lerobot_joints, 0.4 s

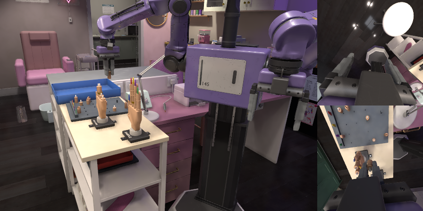R joints 157 -18 -64 121 53 -80 69, 292 -484 234, 0 0 -100, -86 51 0, 16. L joints 151 36 34 96 -16 -95 60, 504 248 244, 0 0 -100, 0 -100 0, 94. Torso joints 734. Base. Camera 1115 268 475, -81 -47 -35, -51 86 2
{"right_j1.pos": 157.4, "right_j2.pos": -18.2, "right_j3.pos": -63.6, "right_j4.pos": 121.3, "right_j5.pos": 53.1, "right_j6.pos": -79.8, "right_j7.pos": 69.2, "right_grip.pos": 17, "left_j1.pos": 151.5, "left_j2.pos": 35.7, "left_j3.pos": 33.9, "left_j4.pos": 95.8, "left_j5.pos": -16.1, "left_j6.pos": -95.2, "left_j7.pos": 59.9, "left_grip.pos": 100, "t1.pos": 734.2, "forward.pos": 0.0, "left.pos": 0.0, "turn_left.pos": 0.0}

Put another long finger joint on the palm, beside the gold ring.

{"right_j1.pos": 154.3, "right_j2.pos": -17.3, "right_j3.pos": -53.2, "right_j4.pos": 112.1, "right_j5.pos": 56.3, "right_j6.pos": -81.2, "right_j7.pos": 81.9, "right_grip.pos": 0, "left_j1.pos": 151.5, "left_j2.pos": 35.8, "left_j3.pos": 33.9, "left_j4.pos": 95.8, "left_j5.pos": -16.1, "left_j6.pos": -95.2, "left_j7.pos": 59.9, "left_grip.pos": 100, "t1.pos": 734.4, "forward.pos": 0.0, "left.pos": 0.0, "turn_left.pos": 0.0}
